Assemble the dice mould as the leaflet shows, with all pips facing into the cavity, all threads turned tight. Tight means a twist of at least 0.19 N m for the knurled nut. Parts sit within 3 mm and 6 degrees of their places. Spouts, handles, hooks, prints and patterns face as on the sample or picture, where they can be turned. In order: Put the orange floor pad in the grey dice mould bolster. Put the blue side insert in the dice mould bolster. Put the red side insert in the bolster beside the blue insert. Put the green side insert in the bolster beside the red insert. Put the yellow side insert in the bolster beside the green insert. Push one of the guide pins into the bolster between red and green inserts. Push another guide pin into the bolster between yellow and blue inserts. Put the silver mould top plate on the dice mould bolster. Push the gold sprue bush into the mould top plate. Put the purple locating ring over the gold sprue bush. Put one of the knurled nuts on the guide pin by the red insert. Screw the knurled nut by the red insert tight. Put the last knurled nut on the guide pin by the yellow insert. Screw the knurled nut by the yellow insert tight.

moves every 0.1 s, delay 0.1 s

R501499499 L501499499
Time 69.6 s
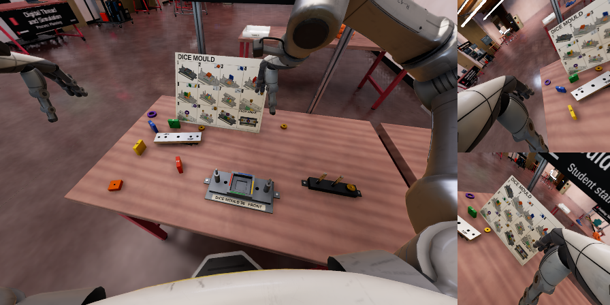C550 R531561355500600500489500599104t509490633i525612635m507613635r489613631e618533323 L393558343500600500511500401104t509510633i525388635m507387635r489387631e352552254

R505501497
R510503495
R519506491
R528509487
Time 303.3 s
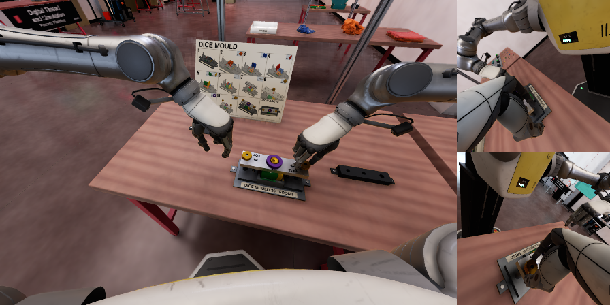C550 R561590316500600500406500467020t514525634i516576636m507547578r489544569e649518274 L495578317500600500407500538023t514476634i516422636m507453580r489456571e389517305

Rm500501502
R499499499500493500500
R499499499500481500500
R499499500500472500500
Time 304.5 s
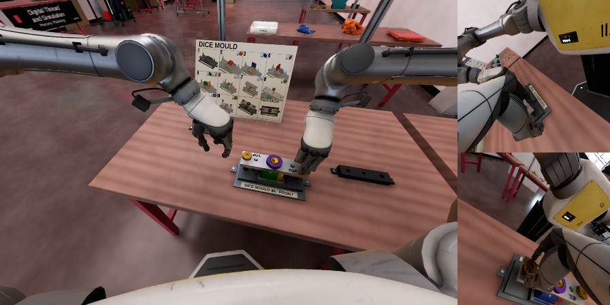C550 R561590316499600500470500405020t514525634i516576636m507547580r489544571e638523299 L495578317500600500407500538023t514476634i516422636m507453580r489456571e390517305

R499499499
hold
hold
hold
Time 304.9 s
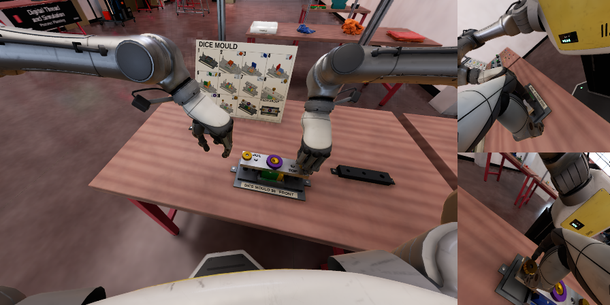C550 R561590316500600500482500402020t514525634i516576636m507547580r489544571e636524302 L495578317500600500407500538023t514476634i516422636m507453580r489456571e390517305

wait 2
Rt501504500i500496500
Rt501505500i500495500
Rt501505500i500495500
Rt500502500i500494500
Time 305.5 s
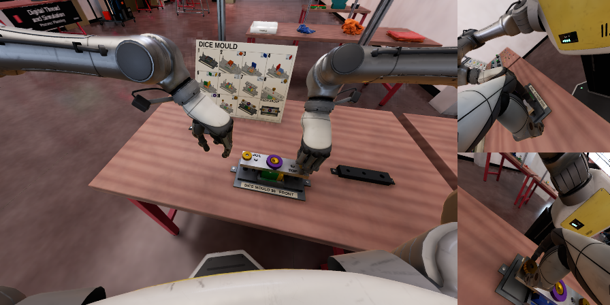C550 R561590316500600500481500402016t515528634i516573636m507547580r489544571e636524302 L495578317500600500407500538023t514476634i516422636m507453580r489456571e390517305

Ri500497499
Rt501507498i501493498m500500499r500500499
Rt501512497i502489497m500500496r500500497
Rt501513496i502487496
Rt501513497m500500497r500500497
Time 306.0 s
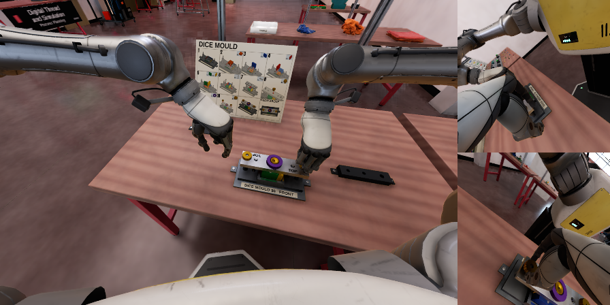C550 R561590316500600500481500402013t515530634i517571635m507548577r489544569e636524302 L495578317500600500407500538023t514476634i516422636m507453580r489456571e390517305

Rt501513497m500500497r500500497
Rt501513497m500500497r500500497
Rt501513497m500500497r500501497
Rt501513497m500500497r500501497
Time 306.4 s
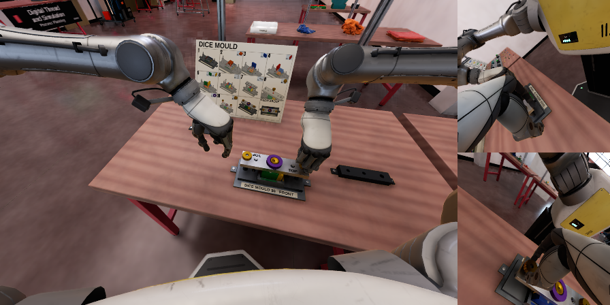C550 R561590316500600500481500402013t515530634i517570635m507548574r489544565e636524302 L495578317500600500407500538023t514476634i516422636m507453580r489456571e390517305

Rt501513497m500500497r500501497
Rt501513497m500500497r500501497
Rt501513497m500500497
Rt501513497m500501497r500501499
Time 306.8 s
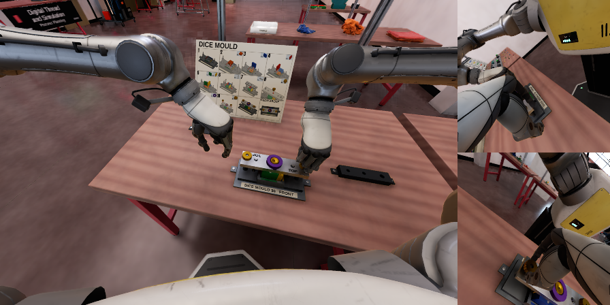C550 R561590316500600500481500402013t515530634i517570635m507548569r489546561e636524302 L495578317500600500407500538023t514476634i516422636m507453580r489456571e390517305

R500499499500504500500t501513497
R500499499500510500500t501513497
R500499499500514500500t501513497
R499499499500516500500t501513497
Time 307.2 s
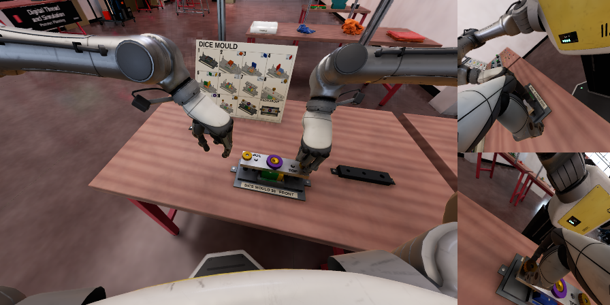C550 R561590316500600500472500404013t515530634i516570635m507549567r489546561e637524301 L495578317500600500407500538023t514476634i516422636m507453580r489456571e390517305

R499499499500516500500t501513497
R499499499500516500500t501513497
R500499499500516500500t501513497
R500499499500516500500t501513497
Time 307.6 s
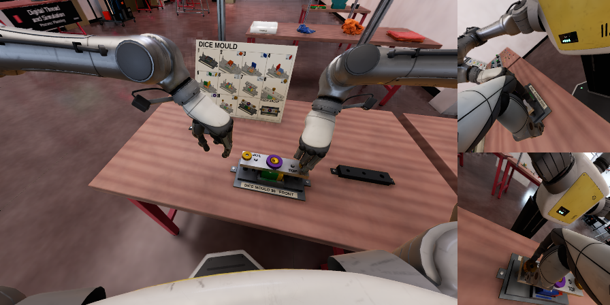C550 R561591316500600500451500413013t515530634i517570635m507549567r489546561e640523296 L495578317500600500407500538023t514476634i516422636m507453580r489456571e389517305

R500499499500516500500t501513497
R499499499500516500500t501513497i502487497
R499499499501516500500t501513497
R500499498501516500500t501513497
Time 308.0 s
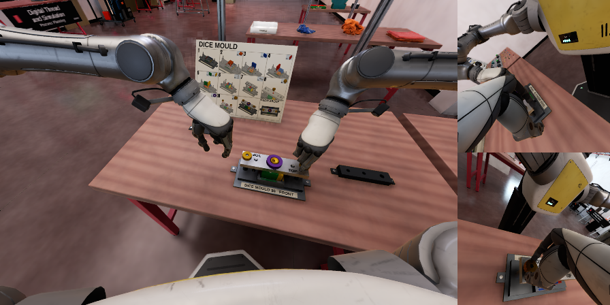C550 R561591316500600499432500426013t515530634i517570635m507549567r489546561e643522290 L495578317500600500407500538023t514476634i516422636m507453580r489456571e389517305

R500499499500513501500t501513496
Rt501513496
Rt501513496
Rt501513497
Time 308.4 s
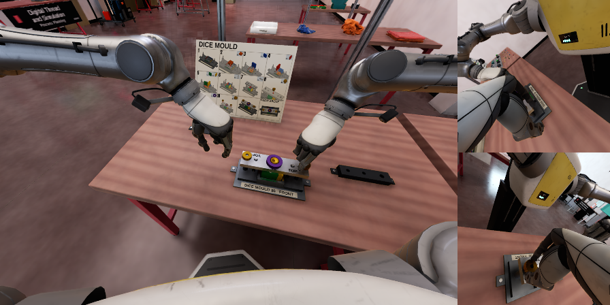C550 R561591316499600499423499437013t515530634i517571636m507549567r489546561e646522285 L495578317500600500407500538023t514476634i516422636m507453580r489456571e389517305

Rt501512497
Rt501506499i501493499
Rt500501500i500500501
Rt500499500i500501500
hold
Rt500499499i500501499
Rt500499500
Rt499496500i500504500
Rt499497500
Rm500499503r500499503
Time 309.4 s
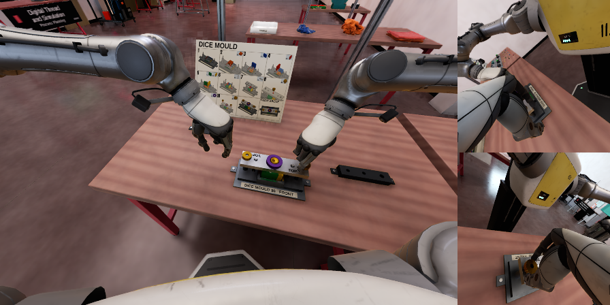C550 R561591316499600499423499437019t515526634i517575636m507549567r489546561e646522285 L495578317500600500407500538023t514476634i516422636m507453580r489456571e389517305

Rm500499506r500499506
Rm499500507r500499506
Rm499500507r500499506
Rm500500506r500498505
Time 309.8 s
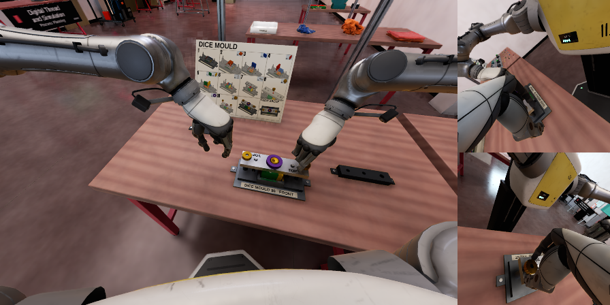C550 R561591316499600499423499437021t514525634i517577636m507548575r489545568e646522285 L495578317500600500407500538023t514476634i516422636m507453580r489456571e389517305

Rm500500502
Rm500500502
Rm500500502
R499499499500493500500
R499499499500481500500
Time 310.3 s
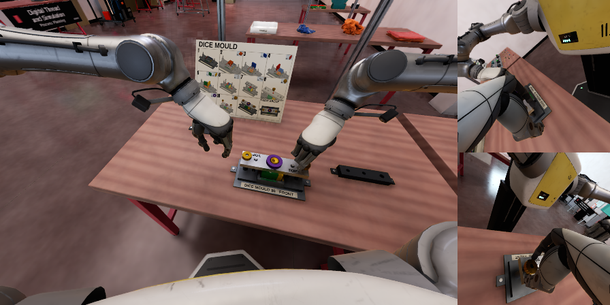C550 R561590316499600500423499436021t514525634i517577636m507547579r489543571e645522286 L495578317500600500407500538023t514476634i516422636m507453580r489456571e389517305

R499499499500472500500m500500501
R499499499500468500500
R499500499500468499500
R499499499500468499500
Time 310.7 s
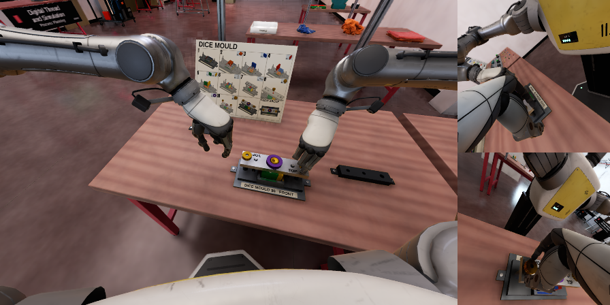C550 R561590316499600499454499411021t514525634i517577636m507547580r489543571e640525297 L495578317500600500407500538023t514476634i516422636m507453580r489456571e390517305

R499499498500468499500
R499499498500468499500
R499499499500468500500
R499499499500475500500
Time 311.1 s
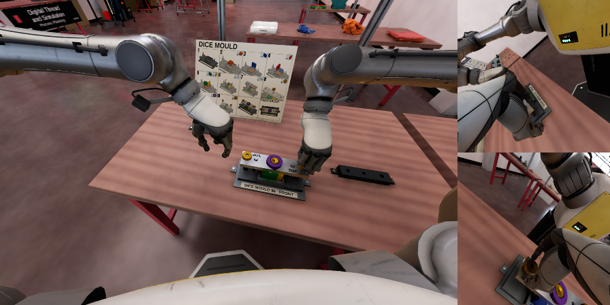C550 R561591316500600499493499400021t514525634i517577636m507547580r489543571e635527305 L495578317500600500407500538023t514476634i516422636m507453580r489456571e390517305

R499499499500488499500
hold
R500499498
R500500498500500500500
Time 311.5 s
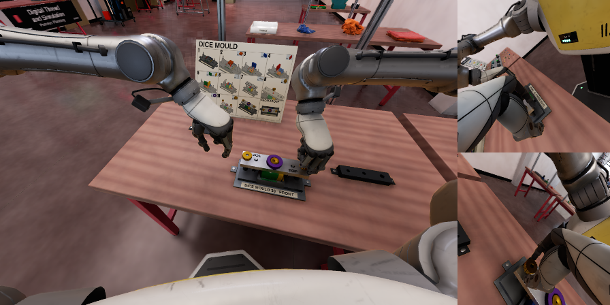C550 R561590316500600499516499401021t514525634i517577636m507547580r489543571e631528309 L495578317500600500407500538023t514476634i516422636m507453580r489456571e390517305

hold
R500499499
hold
hold
hold
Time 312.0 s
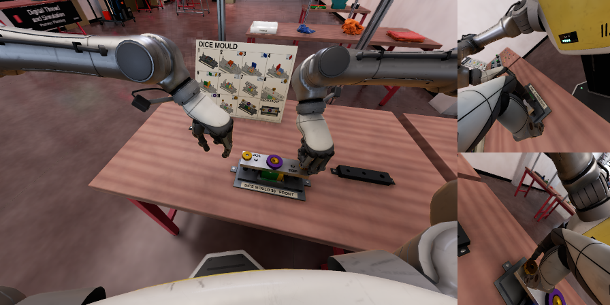C550 R561590316500600499516499401021t514525634i517577636m507547580r489543571e631528309 L495578317500600500407500538023t514476634i516422636m507453580r489456571e390517305

Rt500502501i499495500
Rt500504501i499494500
Rt501504500i500493499
Rt501506500i501493500
Rt500502499i500498499
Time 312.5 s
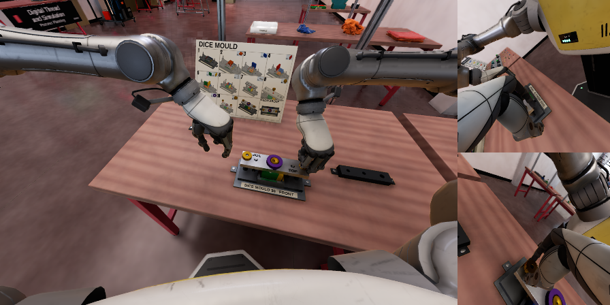C550 R561590316500600499516499401014t515528635i516571636m507547580r489543571e631528309 L495578317500600500407500538023t514476634i516422636m507453580r489456571e390517305

Rt501506498i501493498m500500499
Rt501511497i501489497m500500496r500500497
Rt501514496i502486496
Rt501513497m500500497r500500497
Rt501513497m500500497r500500497
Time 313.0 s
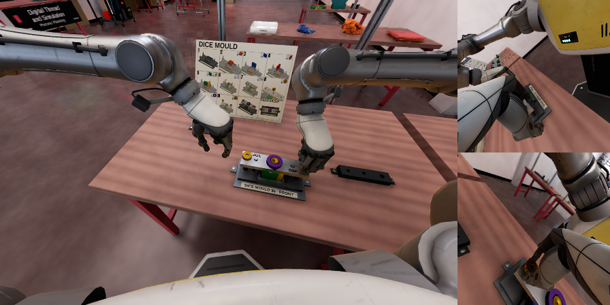C550 R561591316500600499516499401013t515530634i516570635m507548577r489543568e631528309 L495578317500600500407500538023t514476634i516422636m507453580r489456571e390517305

Rt501513497m500500497r500500497
Rt501513497m500500497r500500497
Rt501513497m500500497r500501497
Rt501513497m500500497r500501497
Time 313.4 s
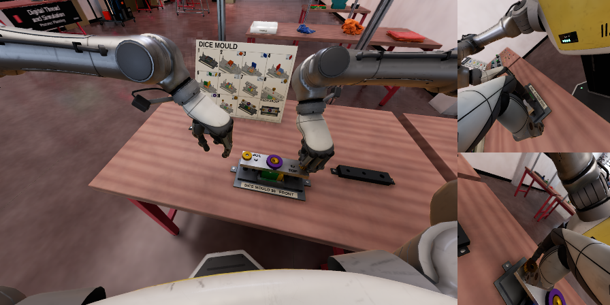C550 R561591316500600499516499401013t515530634i516570635m507548573r489544564e631528309 L495578317500600500407500538023t514476634i516422636m507453580r489456571e390517305

Rt501513497m500500497
Rt501513497m500500497r500501498
Rt501513497m500501497
Rt501513497r500501499
